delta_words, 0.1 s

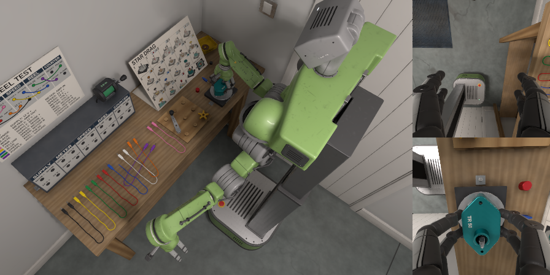R 135 1234 962, -2 100 -1, -79 -1 61, 59, tips 18 -38 146, 18 38 146, -18 39 146, -18 -38 146. L -94 1157 165, 0 100 1, -79 -1 62, 126, tips 18 74 147, 18 -74 147, -18 -74 147, -18 74 147. Base. Camera 1309, 4 88 47, 100 -4 0

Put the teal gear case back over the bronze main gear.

R down 2 close 15t500517496i500474494m500474494r500526494 L right 0 B500500500
